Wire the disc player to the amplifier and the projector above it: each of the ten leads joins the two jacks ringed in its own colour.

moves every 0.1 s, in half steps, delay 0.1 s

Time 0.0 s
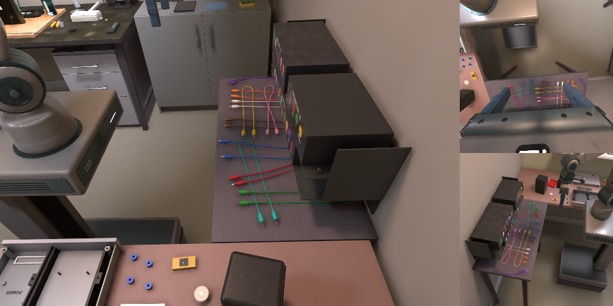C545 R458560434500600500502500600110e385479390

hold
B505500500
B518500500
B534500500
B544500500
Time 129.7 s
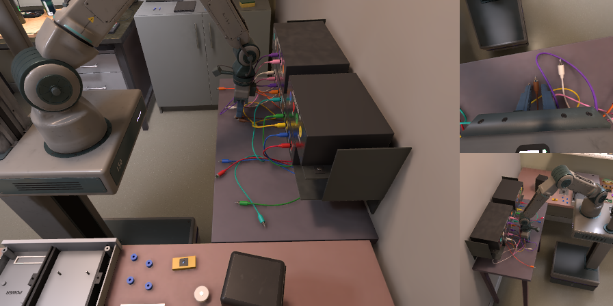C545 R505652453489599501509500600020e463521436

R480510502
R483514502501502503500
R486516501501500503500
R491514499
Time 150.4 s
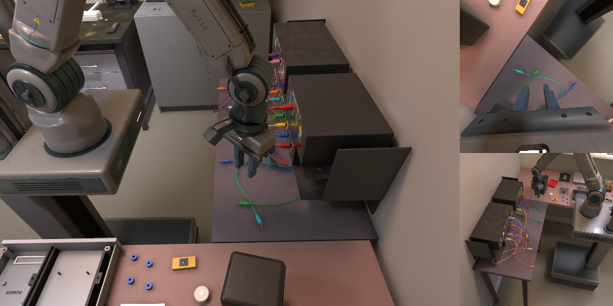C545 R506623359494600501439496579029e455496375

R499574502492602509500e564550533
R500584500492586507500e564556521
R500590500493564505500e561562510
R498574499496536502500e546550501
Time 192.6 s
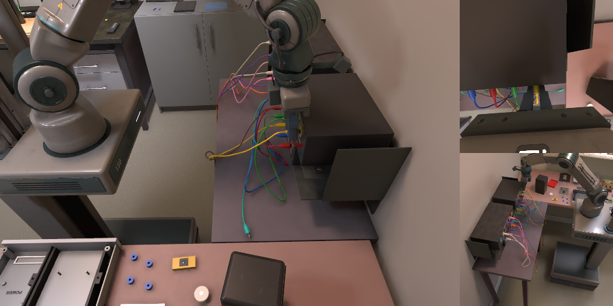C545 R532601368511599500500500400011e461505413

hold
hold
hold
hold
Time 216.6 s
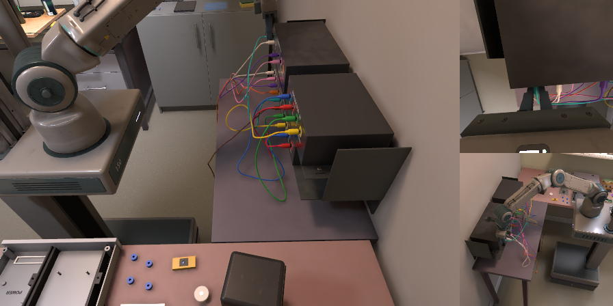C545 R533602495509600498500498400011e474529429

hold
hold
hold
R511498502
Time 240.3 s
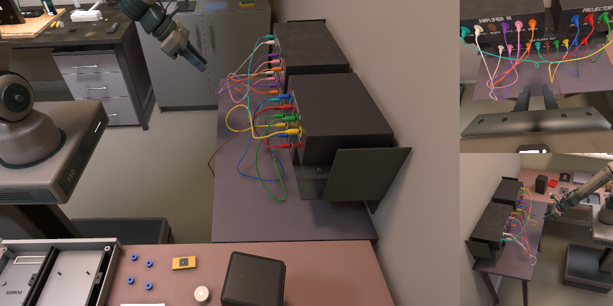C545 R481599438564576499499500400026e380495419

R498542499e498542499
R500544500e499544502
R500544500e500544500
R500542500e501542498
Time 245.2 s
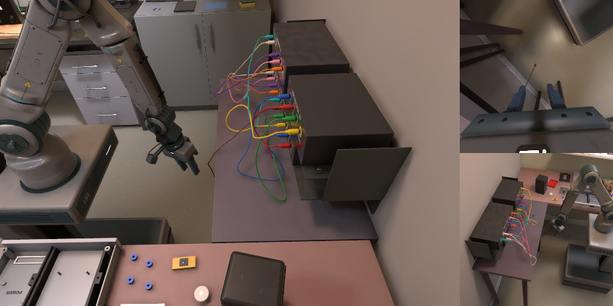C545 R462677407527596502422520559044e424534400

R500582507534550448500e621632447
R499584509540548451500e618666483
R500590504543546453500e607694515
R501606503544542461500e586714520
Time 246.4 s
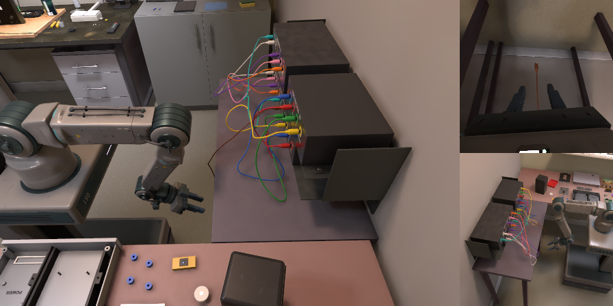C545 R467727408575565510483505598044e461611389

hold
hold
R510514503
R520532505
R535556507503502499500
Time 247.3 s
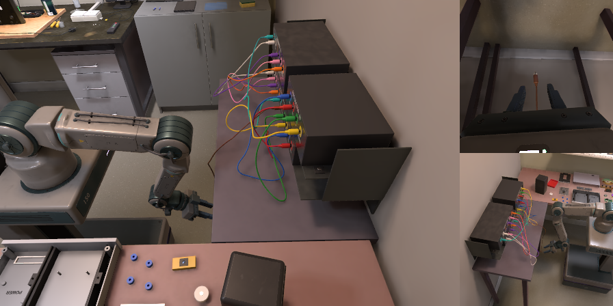C545 R476741410576564510484503599044e460621389

hold
hold
hold
hold
R511506502499502502494
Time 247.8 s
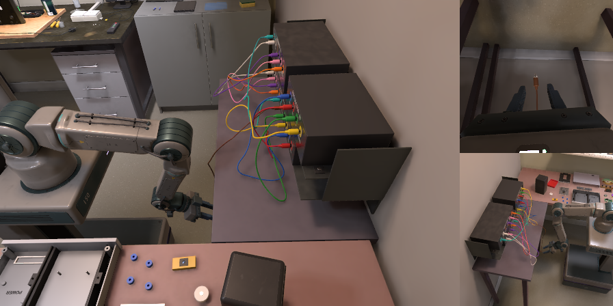C545 R477743410576564510484503599044e460623390

R521516503
R530524504498500503500
R531526502
R529520503
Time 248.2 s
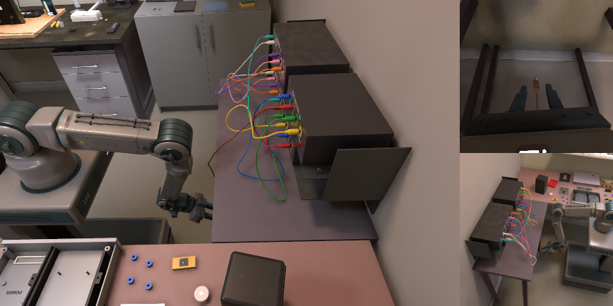C545 R482746410575565509485504599038e460624390

R520516502
R511510502
hold
hold
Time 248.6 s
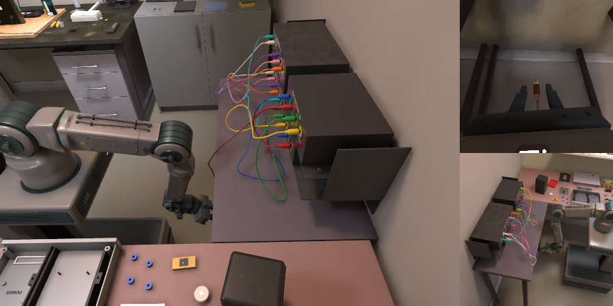C545 R485749410575565509485504599038e459626391

R500500500500500500462
hold
hold
hold
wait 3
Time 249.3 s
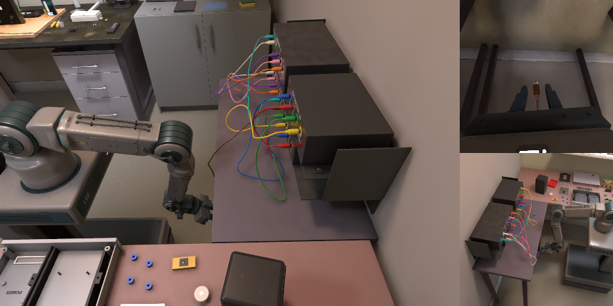C545 R485749410575565509485504599036e459626391

hold
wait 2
R486488501
R468472500
R444446500499500502500e507460492
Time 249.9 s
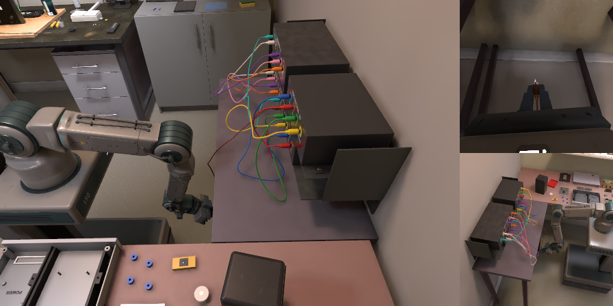C545 R485749410575565509485504599011e459626391

R429422498500500504500
R432398498498500511500
R445382499497500517500
R465372501496500523500
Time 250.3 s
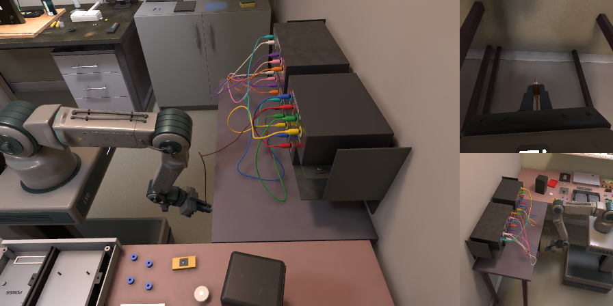C545 R473737410573567509485504599011e461613389

R479368500496500528500
R493368500496500530500
R498366499496500530500
R500366500495500532500
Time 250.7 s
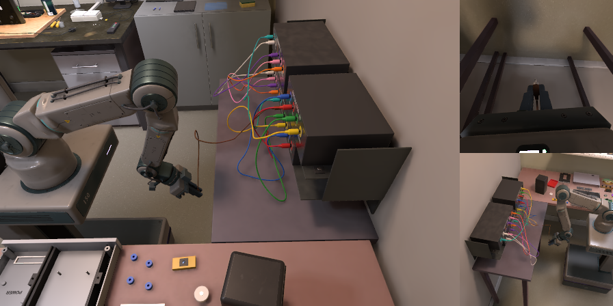C545 R466707410559581507484504599011e456577389

R498366499495500532500
R498366499495500532500
R499370497495500532500
R501390503497500526500
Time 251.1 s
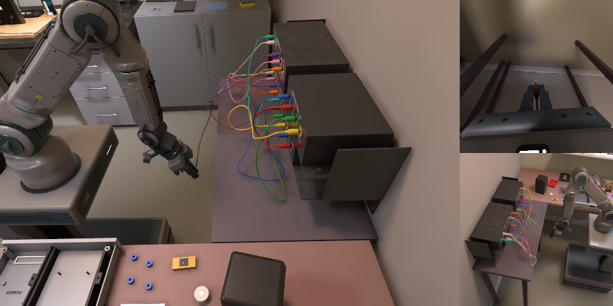C545 R466683410543590504484503599011e432540393

R503414506500500521500
R504428505500500516500
R502424504498500515500e429472542
R499402502497500521500e427468518
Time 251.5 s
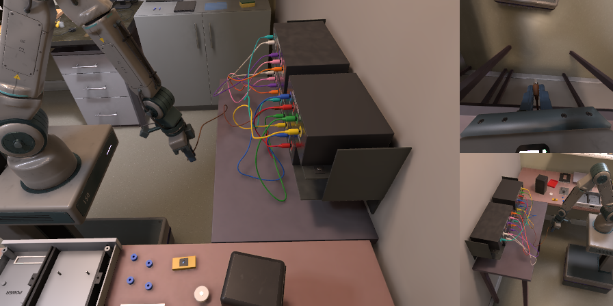C545 R466660410525597504483501599011e410526408

R501380498496500528500
R501366498496500528500
R501364498496500523500
R501364498497494517500
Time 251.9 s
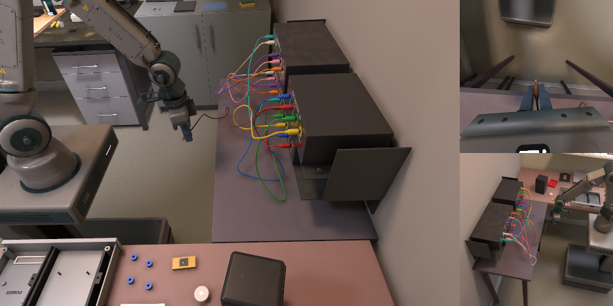C545 R466637411509600502483500599011e395520408

R503368502498482511500
R511378513497454505500
R519390527499428502500
R531414543500410500500
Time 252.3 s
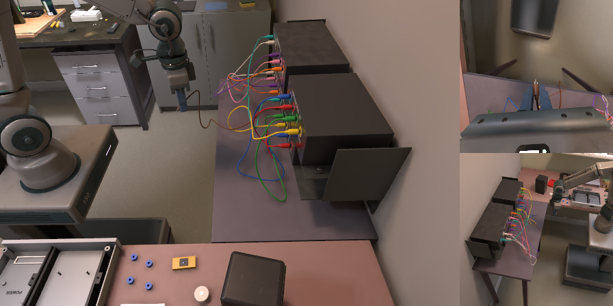C545 R466610411500600500469500595011e386516401

R541436556500400500500
R549462567500396500500
R554480575499398497500
R554494575499400490500e536518537
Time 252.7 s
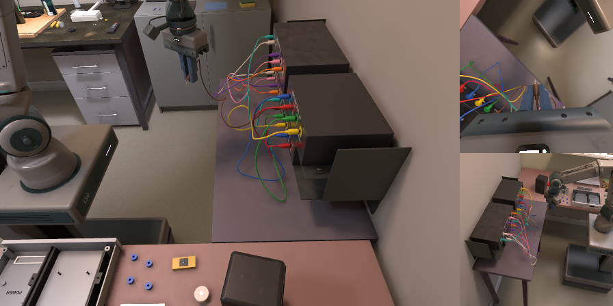C545 R474596421500600500416500554011e390517403

R554500575495400481500
R552502574492402470500
R553502572487404462500
R552502569482406459500
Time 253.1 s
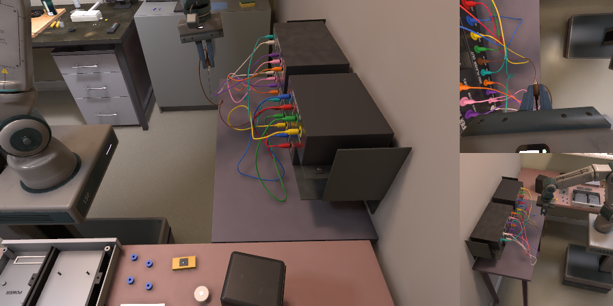C545 R485595437512599499402512486011e396520410

R551502571476408458500
R553502572468410459500
R553502572461412459500
R555504576456416461500
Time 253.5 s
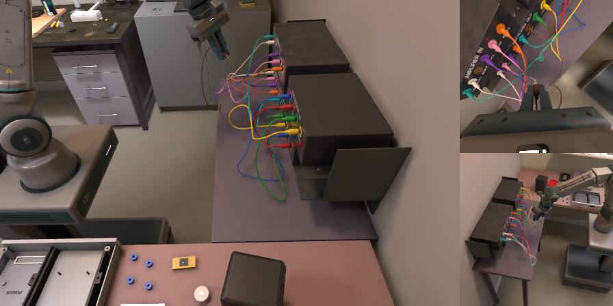C545 R496596451540592500438527427011e396521413

R558506575455422467500e521524547
R564516576462438478500
R565526568472456488500
R552530542484476495500
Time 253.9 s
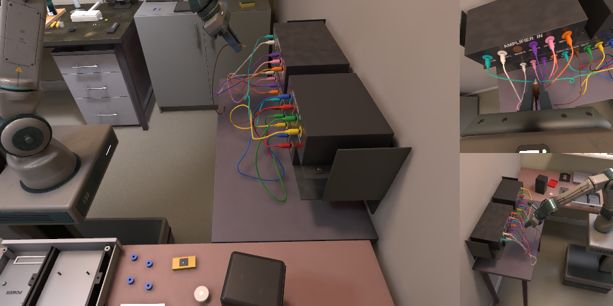C545 R508597466559581500490507401011e402526422

R530526515
R513514501
hold
hold
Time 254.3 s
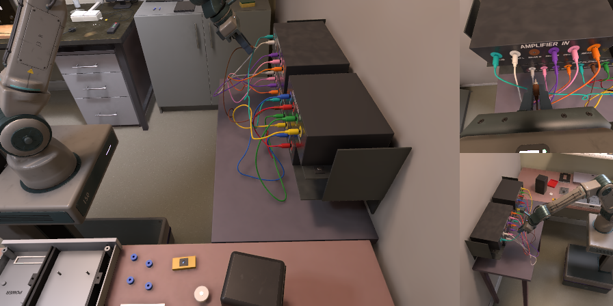C545 R516603472560580501501500400011e409532427

hold
hold
hold
hold
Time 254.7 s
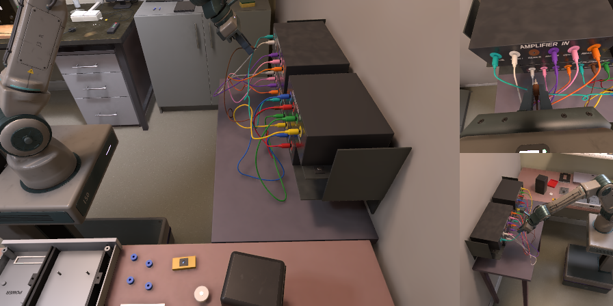C545 R516603472560580501501500400011e409532427

hold
hold
hold
R519502499
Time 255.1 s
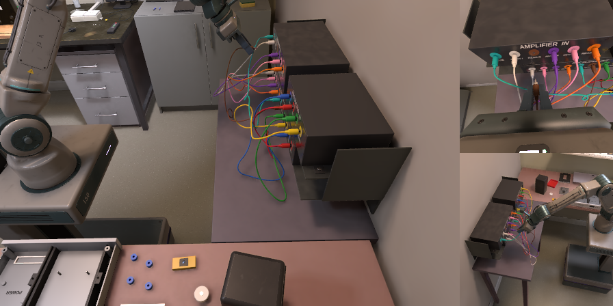C545 R516603472560580501501500400011e409532427

R541506501499502502500
R560510500
R562508501
R551502499500500500500
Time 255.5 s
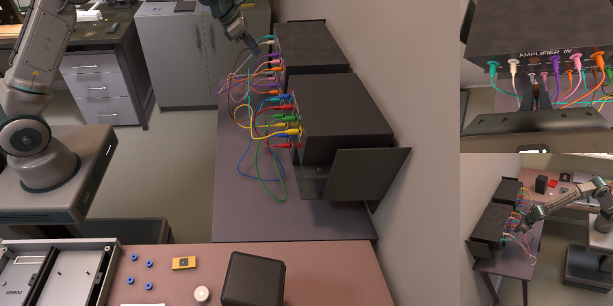C545 R521603472560580500500500400011e415537428

R538500499
R522500501
R514500499
R512500500
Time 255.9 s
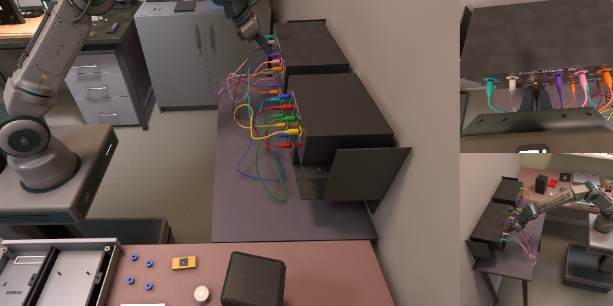C545 R531604472559581499500499400011e422542429

R514498499
R519498499
R525498501
R527498502
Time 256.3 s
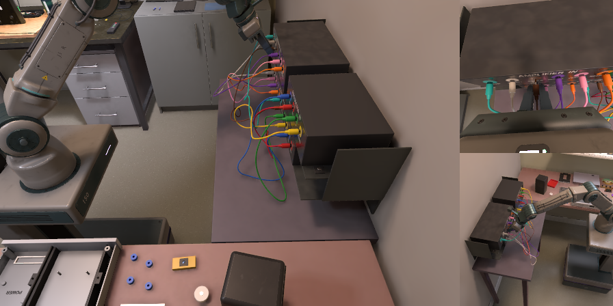C545 R532604472558581499499499400011e423544429

R531498502
R530502501
R515502497
R514502499
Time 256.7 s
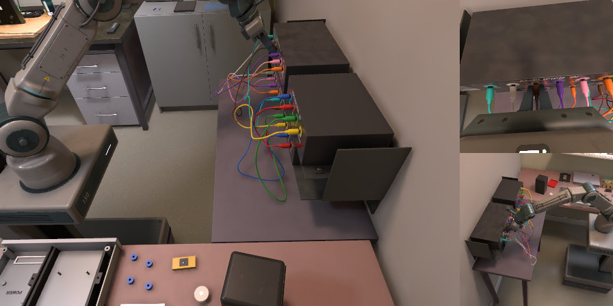C545 R534604472558581499500499400012e425546429

hold
hold
hold
R507500500
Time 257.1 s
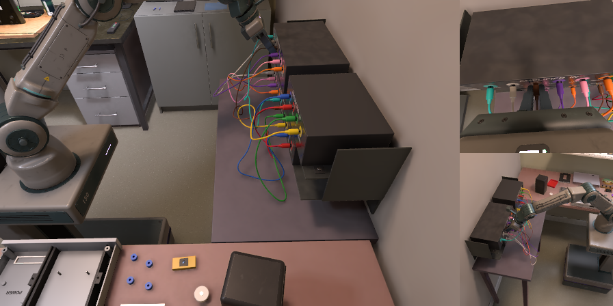C545 R534604472559581499500499400011e425546429

R503500499501500498515
R501500498
hold
R497500501
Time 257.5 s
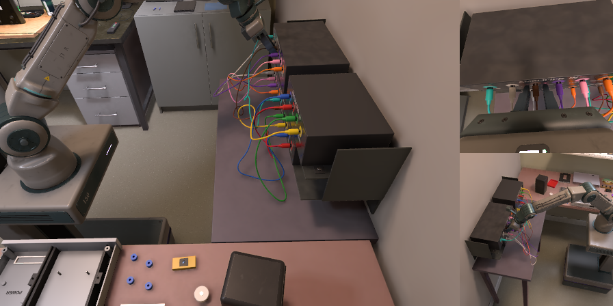C545 R535604472559581500500500400026e424545429

R495498504
R486490504
R474480501
R450466499
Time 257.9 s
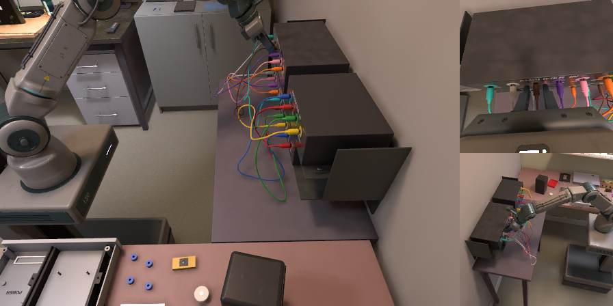C545 R534603472559581500500500400026e423544429

R428454497
R411448497e425442486
R410450496e422446483
R413458498
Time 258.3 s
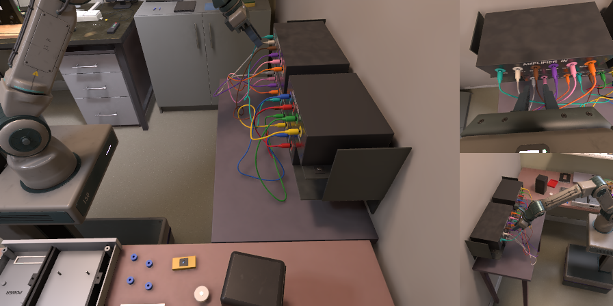C545 R520595472559580500500500400026e412534426

R421462496497500501534
R439472497
R462484499
R482494499
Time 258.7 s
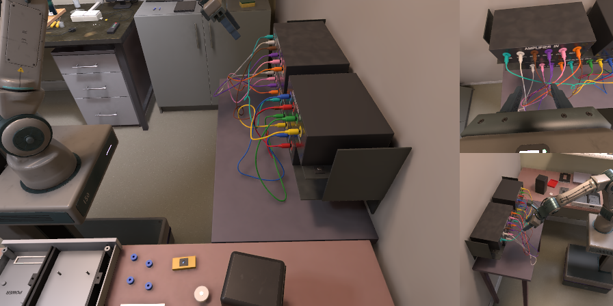C545 R505588472560580500500499400060e399525421

R496498500
hold
hold
hold
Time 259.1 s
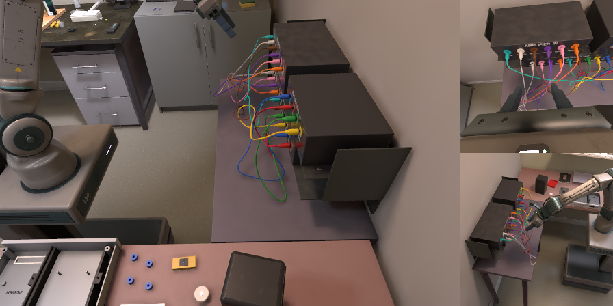C545 R502586472559581499500499400060e397524421

hold
hold
hold
hold
